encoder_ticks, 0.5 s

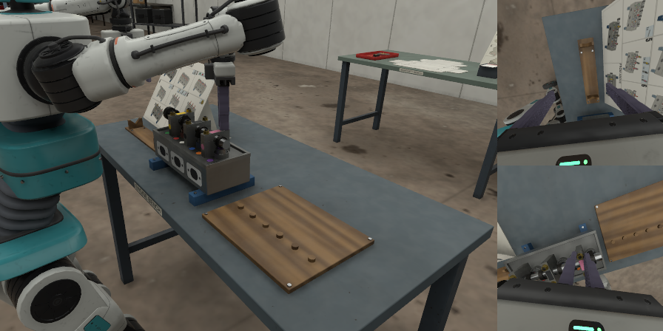R joints 109 38 -102 103 -75 86 -81, 446 -160 178, 0 0 -100, -59 -81 0, 19. L joints 105 62 -91 102 -80 101 -57, 443 324 215, 0 0 -100, 99 -15 0, 128. Torso joints 359. Base. Camera -178 -865 504, 65 63 -43, 70 -71 1
3290,2483,882,3223,1190,3031,1125,19,3246,2750,1014,3212,1135,3192,1395,128,359,0,0,2048

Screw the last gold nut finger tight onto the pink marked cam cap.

3290,2483,883,3223,1189,3030,1066,7,3246,2750,1014,3212,1135,3192,1395,128,359,0,0,2048
